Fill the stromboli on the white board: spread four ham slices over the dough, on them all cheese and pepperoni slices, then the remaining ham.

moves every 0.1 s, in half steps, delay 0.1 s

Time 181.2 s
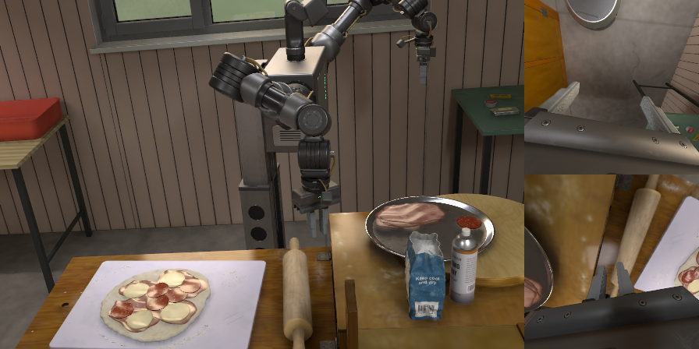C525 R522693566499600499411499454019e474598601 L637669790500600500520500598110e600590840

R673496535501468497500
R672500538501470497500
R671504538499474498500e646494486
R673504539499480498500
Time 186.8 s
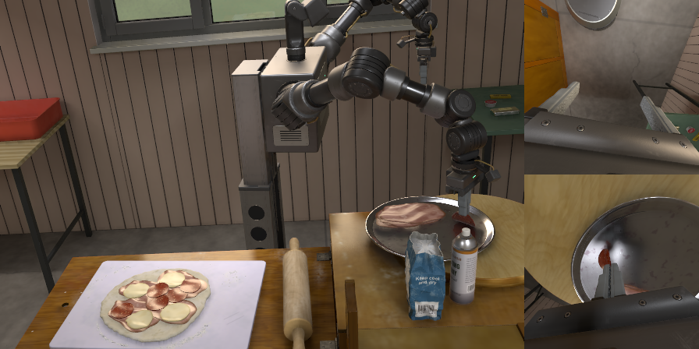C525 R614696585503600503430505428001e554602604 L637669790500600500520500598110e600590840

R367462467495506504500
R344498460499516503500
R338512456501524502500
R338518456501532502500
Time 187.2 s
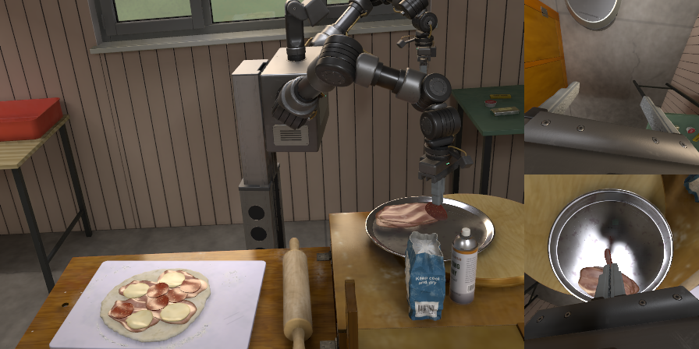C525 R593686580501600500427500431001e535594600 L637669790500600500520500598110e600590840

R339518460501538502500
R342518465501542502500
R339518468499548503500
R340520470499550503500
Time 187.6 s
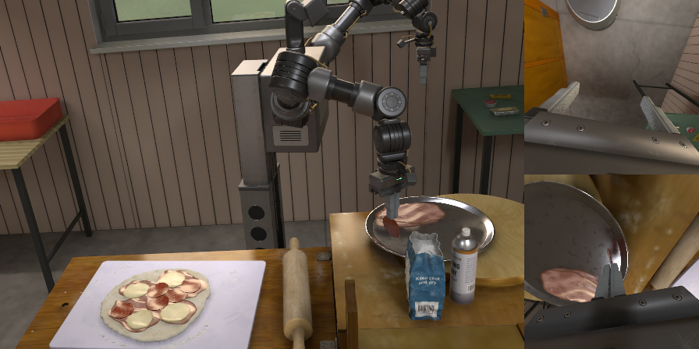C525 R562690572501600500413501450001e506599593 L637669790500600500520500598110e600590840

R338520471499552503500
R337522474501552502500
R333522475498552501500
R333522480499550503500
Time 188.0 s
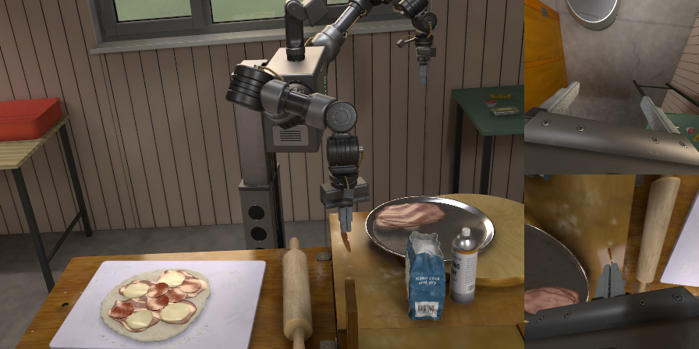C525 R532693566501600500402501481001e481604595 L637669790500600500520500598110e600590840

R334522483499546503500
R335524485501540502500
R337526489500534500500
R337526491500526500500
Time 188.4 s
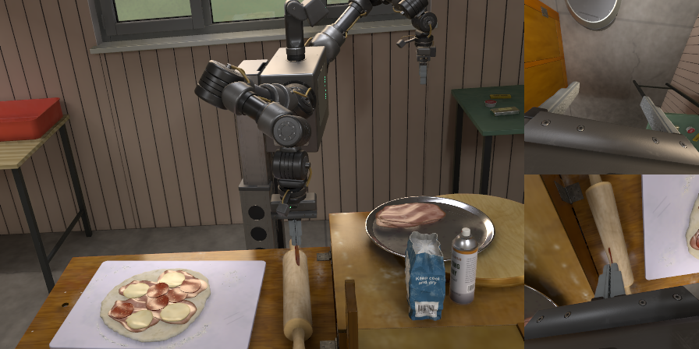C525 R500698563500600500401500511001e462603605 L637669790500600500520500598110e600590840

R337526495498518501500
R339526499499510503500
R338528502
R338530503
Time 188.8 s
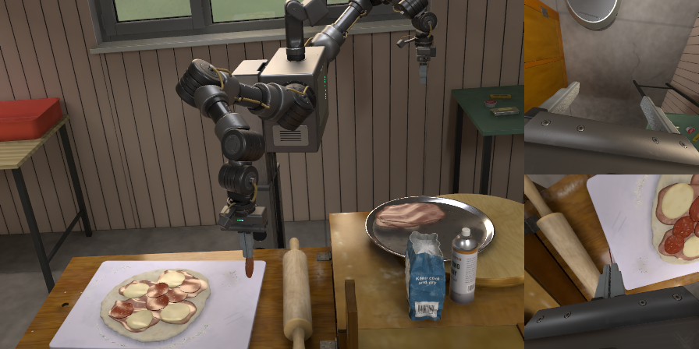C525 R470703562501600500403501525001e450604614 L637669790500600500520500598110e600590840

R339530505
R339530505
R339532505496500502500
R343540508492500501500e459556515
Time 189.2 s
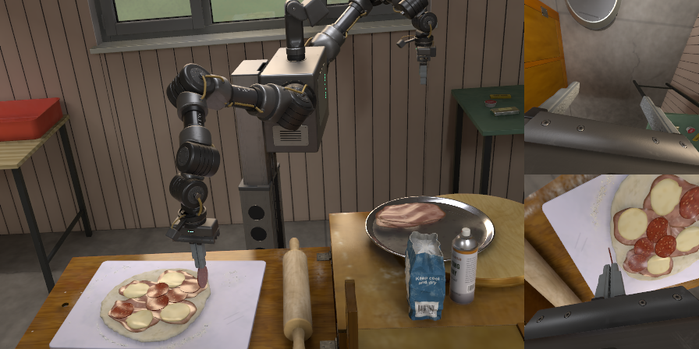C525 R438709562500600500403500525001e443609618 L637669790500600500520500598110e600590840

R351552511486500504500
R370566516484500503500
R393574519481500502500
R415574519482500499500
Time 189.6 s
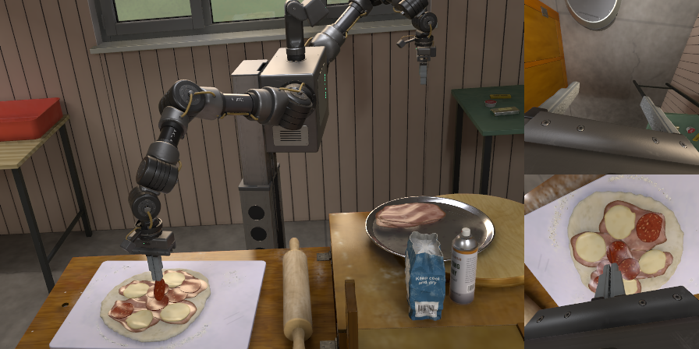C525 R410719565500600493403502525001e435620622 L637669790500600500520500598110e600590840

R429568517485500495500
R443552513491500495500
R458538509496500495518
R477520503
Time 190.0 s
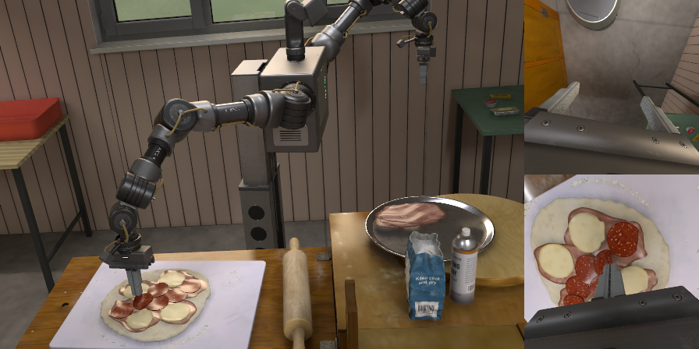C525 R395732568503599484403507524001e428634627 L637669790500600500520500598110e600590840

hold
R500500500498500501500
hold
hold
